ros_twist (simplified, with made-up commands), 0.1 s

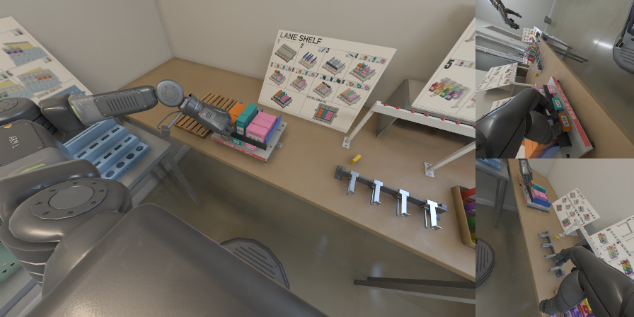R 292 -403 210, 1 1 -100, 71 70 1, 79, tips 15 0 124, 24 94 126, 6 94 125, -10 40 66, -21 39 60. L 411 291 78, 48 -1 -88, 1 100 -1, 2, tips 15 -35 123, 16 -61 125, 7 -44 74, -10 -40 66, -21 -39 60. Base. Head 29 52. Camera 80 35 500, 49 30 -82, 49 -87 -3

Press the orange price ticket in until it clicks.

right_twist: {linear: {x: 0.004, y: 0.000, z: -0.001}, angular: {x: 0.00, y: 0.00, z: 0.00}}
right_gripper: {position: 0.079}
right_thumb: {thumb_x: 0.000, thumb_y: 0.000, thumb_z: 0.000}
right_index: {index_x: 0.000, index_y: 0.000, index_z: 0.000}
right_middle: {middle_x: 0.000, middle_y: 0.000, middle_z: 0.000}
right_ring: {ring_x: 0.000, ring_y: 0.000, ring_z: 0.000}
right_little: {little_x: 0.000, little_y: 0.000, little_z: 0.000}
left_twist: {linear: {x: 0.000, y: -0.002, z: 0.059}, angular: {x: 0.00, y: 0.00, z: 0.00}}
left_gripper: {position: 0.000}
left_thumb: {thumb_x: -0.001, thumb_y: -0.059, thumb_z: -0.030}
left_index: {index_x: 0.010, index_y: 0.060, index_z: -0.030}
left_middle: {middle_x: 0.000, middle_y: 0.000, middle_z: -0.020}
left_ring: {ring_x: 0.000, ring_y: 0.000, ring_z: -0.020}
left_little: {little_x: 0.010, little_y: 0.000, little_z: -0.020}
cmd_vel: {linear: {x: 0.000, y: 0.000}, angular: {z: 0.00}}
head: {pan: 0.00, tilt: 0.00}
